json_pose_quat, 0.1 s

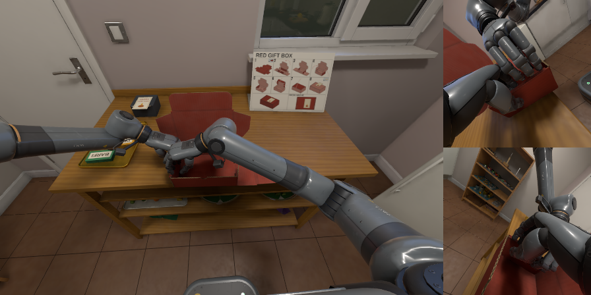R 471 121 934, -1 30 -95, 3 95 30, 16, tips 17 31 124, 25 64 126, 6 63 125, -14 63 121. L 541 142 903, -1 -21 -98, 6 98 -21, 6, tips 16 -36 123, 25 -59 125, 6 -59 124, -14 -61 121. Base. Head -4 47. Camera 126 -7 1406, 68 -5 -73, -7 -100 0
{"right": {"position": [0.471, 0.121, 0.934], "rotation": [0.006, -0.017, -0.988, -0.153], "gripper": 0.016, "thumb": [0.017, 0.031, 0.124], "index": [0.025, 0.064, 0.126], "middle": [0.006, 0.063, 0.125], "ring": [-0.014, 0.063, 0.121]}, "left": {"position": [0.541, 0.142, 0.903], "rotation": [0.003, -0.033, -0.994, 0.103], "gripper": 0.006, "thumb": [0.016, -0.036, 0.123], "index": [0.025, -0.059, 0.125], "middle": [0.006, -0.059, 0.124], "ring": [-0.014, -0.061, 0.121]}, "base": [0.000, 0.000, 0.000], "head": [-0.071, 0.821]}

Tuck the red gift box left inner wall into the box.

{"right": {"position": [0.472, 0.120, 0.912], "rotation": [0.011, -0.017, -0.991, -0.132], "gripper": 0.015, "index": [0.024, 0.058, 0.123], "middle": [0.006, 0.065, 0.126], "ring": [-0.014, 0.062, 0.121]}, "left": {"position": [0.543, 0.142, 0.901], "rotation": [0.004, -0.033, -0.994, 0.104], "thumb": [0.016, -0.035, 0.122], "index": [0.025, -0.059, 0.124], "middle": [0.006, -0.059, 0.123]}}
